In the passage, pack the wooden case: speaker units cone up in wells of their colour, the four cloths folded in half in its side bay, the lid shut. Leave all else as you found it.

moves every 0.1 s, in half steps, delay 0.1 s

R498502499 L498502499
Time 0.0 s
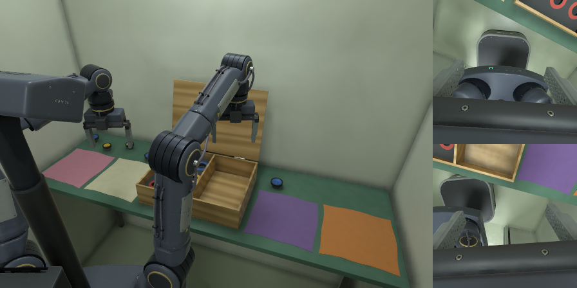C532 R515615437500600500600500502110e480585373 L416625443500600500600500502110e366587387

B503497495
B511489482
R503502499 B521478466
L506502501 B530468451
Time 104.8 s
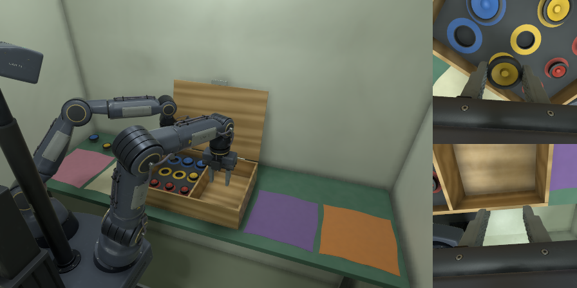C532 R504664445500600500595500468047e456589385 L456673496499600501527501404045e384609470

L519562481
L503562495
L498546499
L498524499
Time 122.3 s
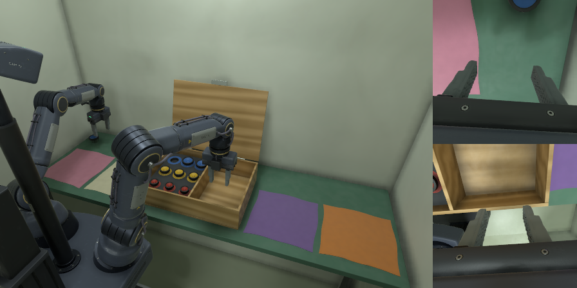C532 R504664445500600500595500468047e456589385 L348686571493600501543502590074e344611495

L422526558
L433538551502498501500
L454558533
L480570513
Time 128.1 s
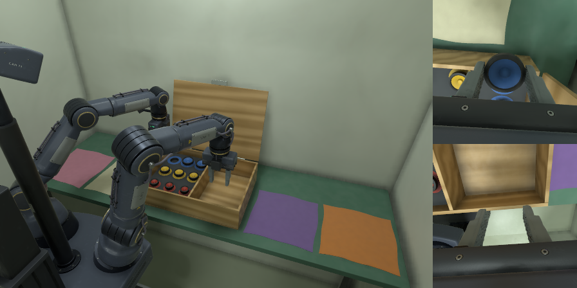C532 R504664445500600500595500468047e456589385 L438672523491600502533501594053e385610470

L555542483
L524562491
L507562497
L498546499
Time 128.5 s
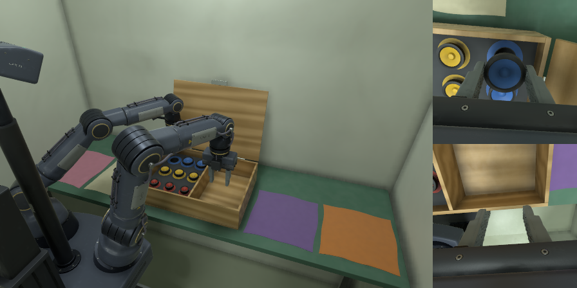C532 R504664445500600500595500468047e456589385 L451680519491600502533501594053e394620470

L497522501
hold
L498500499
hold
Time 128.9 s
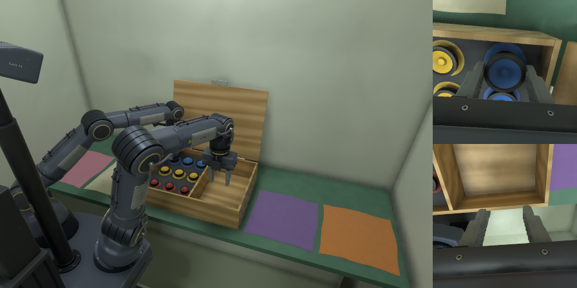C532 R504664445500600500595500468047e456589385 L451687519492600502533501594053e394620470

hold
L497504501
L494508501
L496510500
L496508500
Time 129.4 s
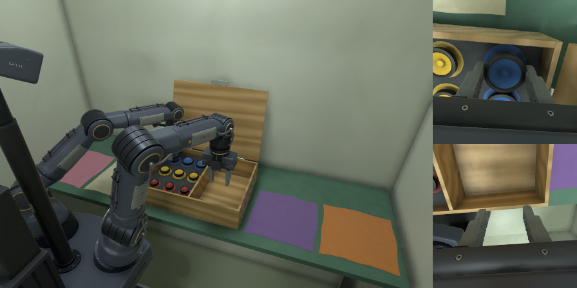C532 R504664445500600500595500468047e456589385 L451688519492600502533500594053e394620470

L498510499
L498510499
L498512499
L498510499
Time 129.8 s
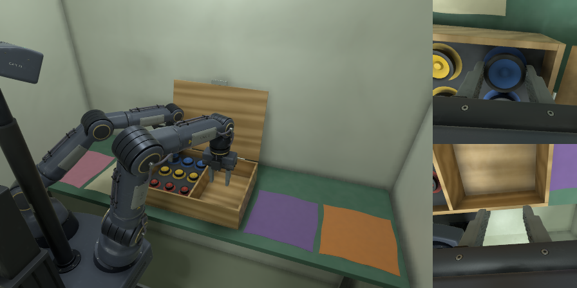C532 R504664445500600500595500468047e456589385 L451690519492600502533500594053e394620470

L498512499
L498510499
L498510499
L498510499
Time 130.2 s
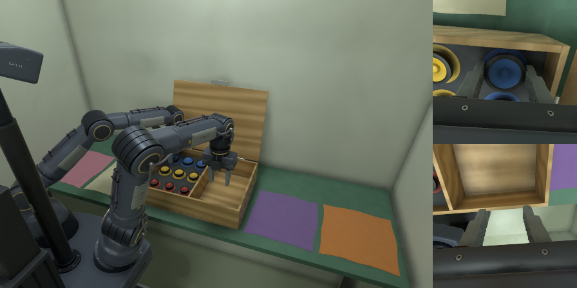C532 R504664445500600500595500468047e456589385 L451692519492600502533501594053e395621470

hold
L498500499
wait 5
L498500499500500500510
L498500499500500500509
hold
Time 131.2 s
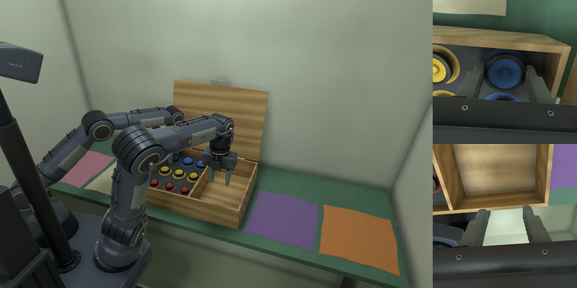C532 R504664445500600500595500468047e456589385 L451692519492600502533501594053e395621470

hold
L500502500
hold
L498502499
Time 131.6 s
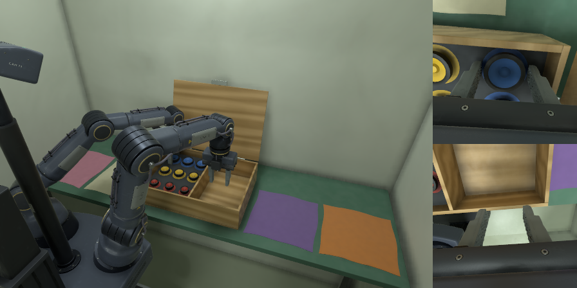C532 R504664445500600500595500468047e456589385 L451692519492600502533501594062e395621470

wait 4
R498498499 L498498499
R498488499e500488500 L498488499e500488500
R498474499e500472500 L498474499e500472500
R498460499e500460500 L498460499e500460500
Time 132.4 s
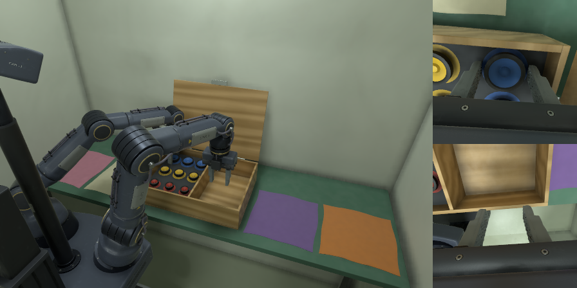C532 R504663445500600500595500468047e456589385 L451691519491600502533501594062e395620470

R498450499e499458497 L498450499e499456502
R498450499e499458497 L498450499e499458502
R498456499e500458500 L498456499e500458500
R498460499e500460500 L498460499e500460500
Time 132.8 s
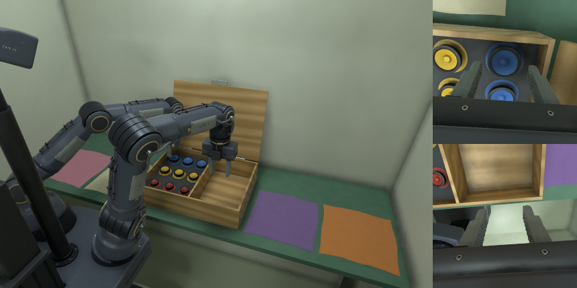C532 R504653445500600500595500468047e456580385 L451681519492600502533501594062e395611470

R498460499e500460500 L498460499e500460500
R497460498e500458500 L498460499e500460500
R497462498e500458500 L498462499e500460500
R498462499e500458500 L498460499e500458500
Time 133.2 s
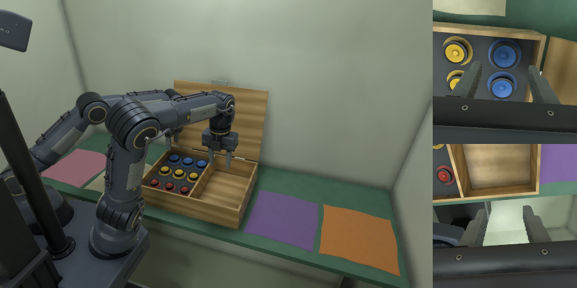C532 R504643445500600500595500468047e456569384 L451671519492600502533501594062e395600470

R498462499e502458501 L498462499e500460500
R498464499e501458503 L498464499e502460501
R498474499e501460503 L498474499e502464501
R498488499e501476503 Le502478501
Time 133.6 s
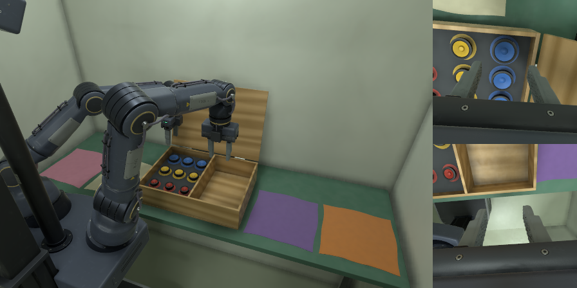C532 R504636445500600500595500468047e456562385 L451664519492600502533501594062e395594470

hold
hold
hold
hold
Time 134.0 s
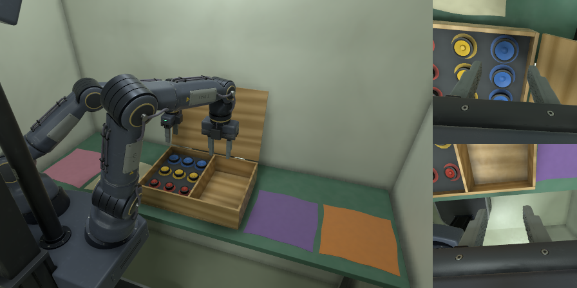C532 R504634445500600500595500468047e456559385 L451662519491600502533501594062e395591471

R498500499500500500503 L484502495498508499494
R494500501 L468504492499518497500
R481504516 L451504488498526496500
R466512533 L441506485498532496494
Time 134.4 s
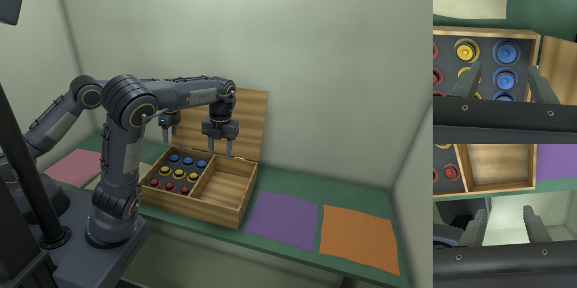C532 R504634445500600500595501467050e456559385 L448663519492600502539501592059e392587470

R448520553 L435510483498534496494
R436524566 L436510482498534496500
R429524573 L435508483496534495500
R429524573 L437508484496534495500
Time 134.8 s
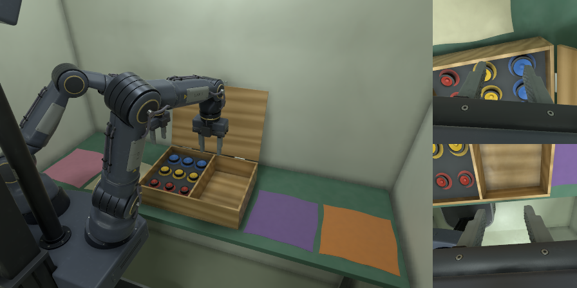C532 R494638455500600500595500468050e457559389 L435664515496600502560501580050e381577468

R429524573 L437512480498534496500
R430526572 L441516478498534496500
R430526572 L445518475497536498500
R429526573 L449522473498536499500
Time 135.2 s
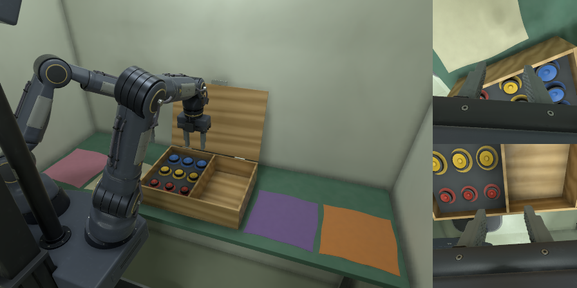C532 R477644473500600500595500467050e459559404 L421667511500600500580500559050e367568469

R431524570 L454526472500534500500
R430526572 L453530469500534500500
R430528567 L457530466499534502500
R426530567 L458532465499534502500
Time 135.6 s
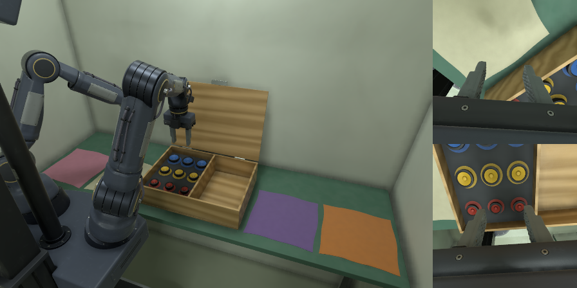C532 R465648486500600500595500467050e458560415 L412672506501600500592499540050e362566468

R423534563 L457532466500534500500
R422538558 L457532466500534500500
R422540550 L458532465500536500500
R421544548 L458532465500534500500
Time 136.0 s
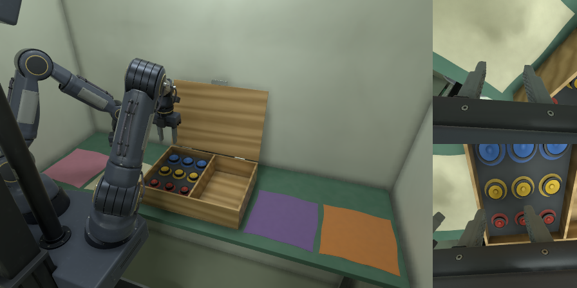C532 R446657502500600500595500467050e452564434 L402680498500600500599500512050e356564469

R421544548 L457530466500534500500
R419546547 L457532466500534500500
R419546547 L459534468500534500500
R420544545 L463536468500532500500
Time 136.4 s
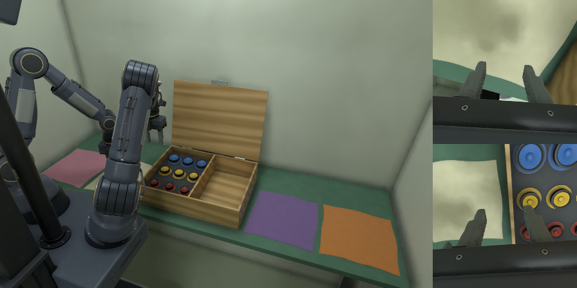C532 R431665511500600500595500467050e446568444 L394686491500600500599500489050e354564470

R419546547 L466544472500528500500
R420548545 L471556478500522500500
R430560541 L484566488499512502500
R440574536 L494566494
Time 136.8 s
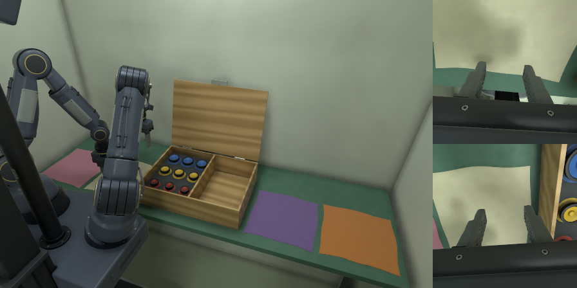C532 R415674521500600500595500468050e436576457 L387695486501600500595499469050e356566473

R459586524 L499550497500500500500
R473594514 L499530497
R486594508 L498520499
R492584505 L500514500
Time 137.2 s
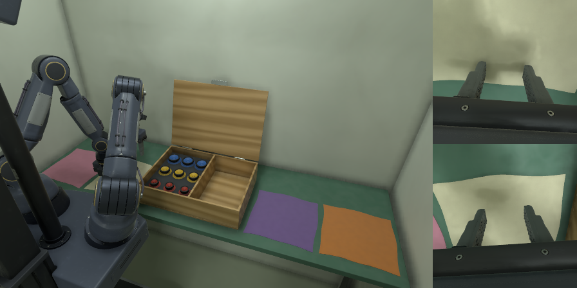C532 R405692527500600499595500467050e428588468 L387706485500600499594500467050e365572477

R494560501 L501508498
R496536500 L499504497
R497522501
R500516500
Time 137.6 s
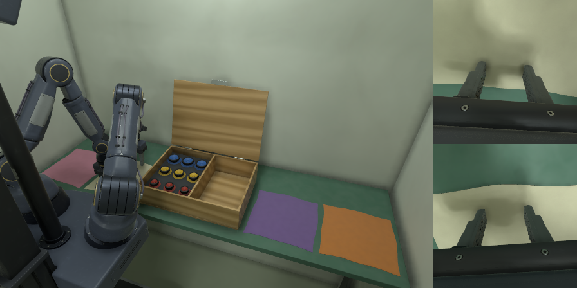C532 R404705527500600500595500468050e426596473 L387707485500600499594500467050e367574478

hold
hold
hold
R501504498 L501502498
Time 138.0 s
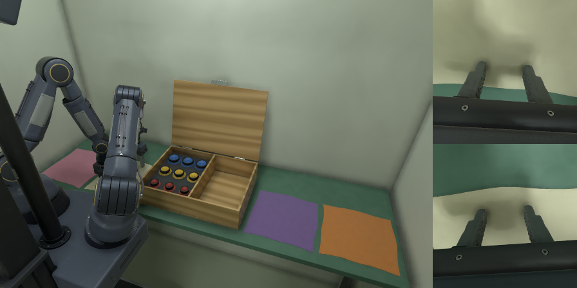C532 R404707528500600500595500467050e425597474 L387708485500600499594500467050e367574478

R498508499 L501506498
R498510499 L501508498
R500508500 L498508499
R501508498 L498506499
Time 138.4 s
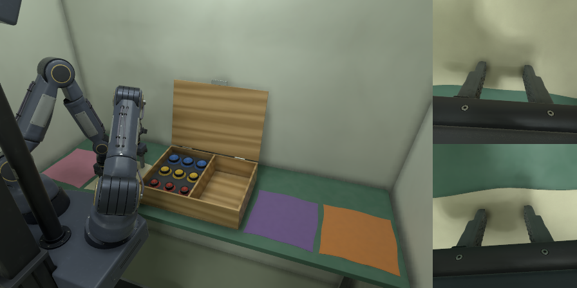C532 R403709528500600500595500468050e425598474 L387708485500600499594500467050e368574479

R501510498501500498497 L498506499
R501508498501500498509 L498506499
R501508498500500500500
R501508498500500500492 L498506499500500500492
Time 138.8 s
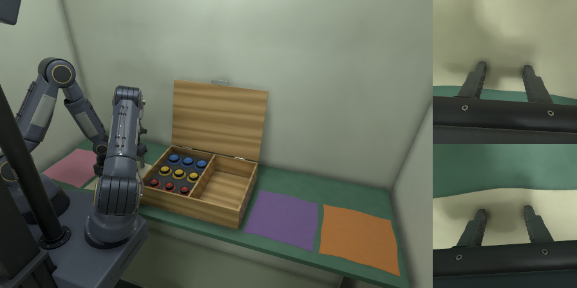C532 R403709528500600501595500467049e425598474 L387709485500600499594500467050e368575479

hold
R501506498
hold
L501504498
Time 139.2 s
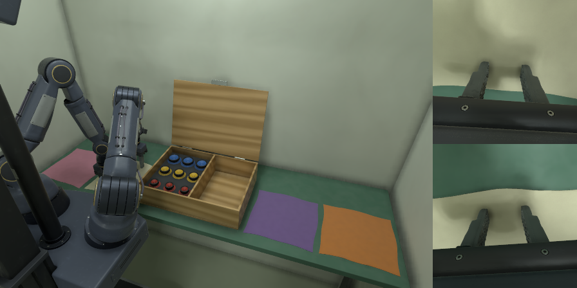C532 R404709528500600501595500467043e425597474 L387709485500600499594500467043e368575479

hold
R499508497500500500492 L501504498500500500493
hold
R499506497 L499506497
hold
R501508498500500500493 L499506497500500500493
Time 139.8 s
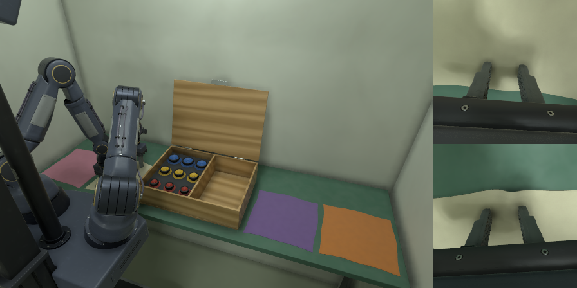C532 R403709528500600501595500467036e425597474 L387709485500600499594500467036e368575479

L499504497
hold
R499506497
R499506497500500500493 L498506499500500500494
hold
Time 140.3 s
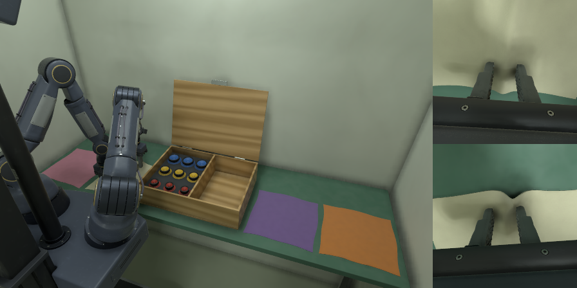C532 R403709528500600501594500467029e425597474 L387709485500600499594500467029e368575479

R501508498
hold
R501508498498500499493 L501504498500500500492
hold
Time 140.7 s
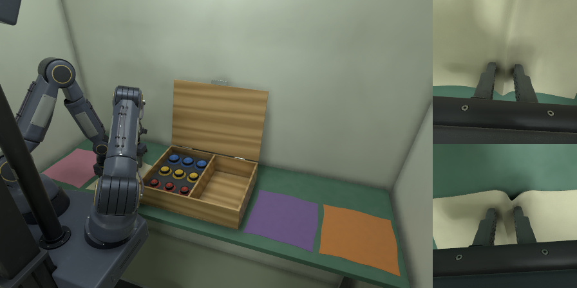C532 R404709528500600500594500467017e425598474 L387709485500600499594500467017e368575479

R499506497 L499506497
hold
R499508497500500500493 L499506497500500500494
hold
L498504499
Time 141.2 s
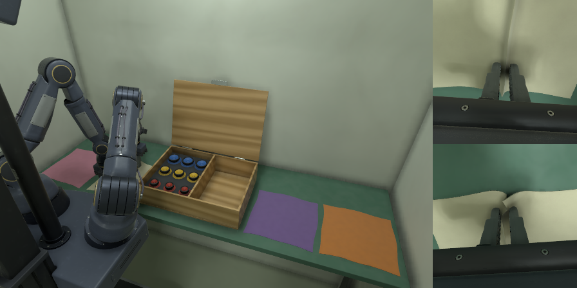C532 R403709528500600500594500467011e425598474 L387709485500600500594500467011e368575479

hold
R502508497500500500496 L501506498500500500496
hold
R502506497500500500503 L501506498500500500504
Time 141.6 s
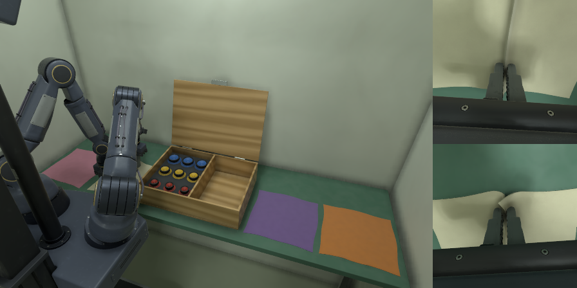C532 R403709528500600501594500467005e425598474 L387709485500600499594500467004e368575479

hold
R499508497498500499497 L499504497500500500497
hold
R499508497500500500497
L499506497
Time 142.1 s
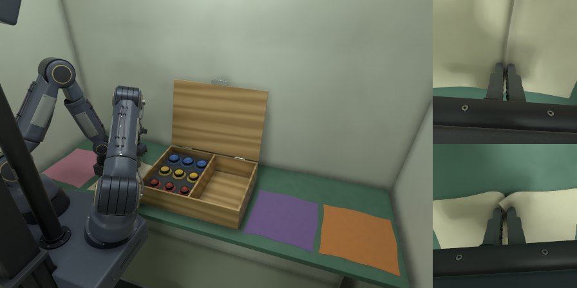C532 R403709528500600500594500467006e425598474 L387709485500600499594500467004e368575479

hold
R502506497
R502508497498498499497
hold
hold
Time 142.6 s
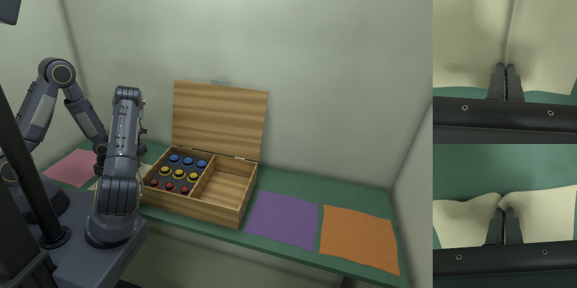C532 R403709528500600500594500467002e425598474 L387709485500600500594500467002e368575479

R501508498500500500500
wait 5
R501494498 L498492499
R501480498498498499500 L501478498503500499500
R499460497 L501460498
R499448497 L499450497500500500500
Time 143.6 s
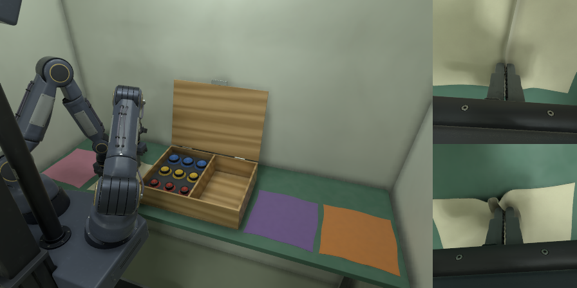C532 R404706528501600500595499467002e425595473 L387706485500600501594500467002e365571476

R498444499 L499446497
R498444499 L501446498
R498444499 L502444497
R498446499 L501444498
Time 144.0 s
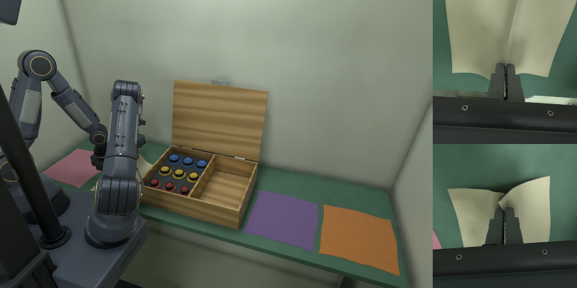C532 R403695528500600500595499468002e426590469 L387695485500600500594500467002e356566472

R500446500 L501446498
R500444500 L501446498
R501444503 L502446501
R500446504 L502446504
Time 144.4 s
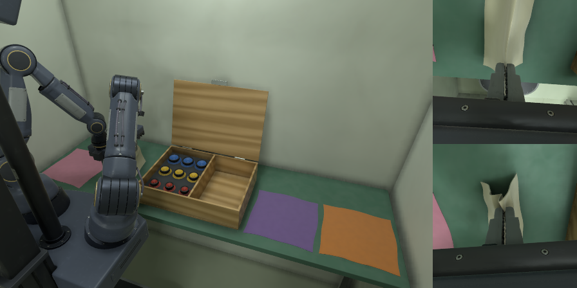C532 R403683528500600500595499467002e427585465 L387683485500600500594500467002e346561466

R502446508 L505446508
R502448508 L505448508
R504448512 L505448510
R504448512 L504448512
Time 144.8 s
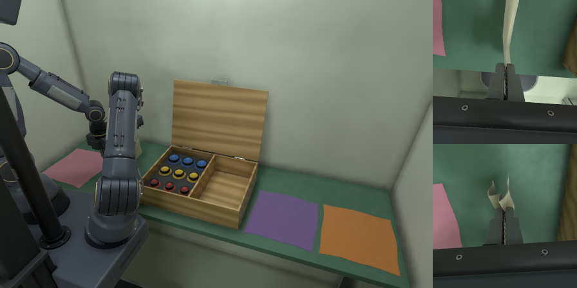C532 R404671530501600500595499468002e428581463 L388671487500600500594500467002e338558461

R503448514 L506450513
R505448515 L506450513
R504452512 L506454513
R504458512 L504458512
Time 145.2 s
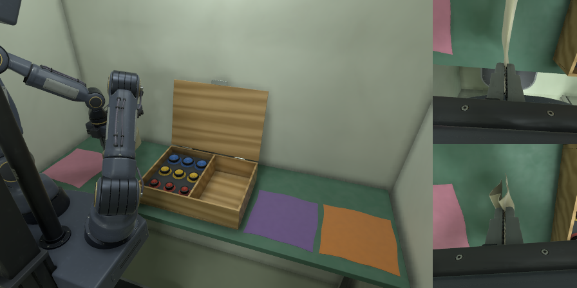C532 R404660533500600500595499468002e428580462 L389660490500600500594500467002e333558458

R504468509 L505468508
R503478507 L504476505
R502488501 L502488501
L500498500
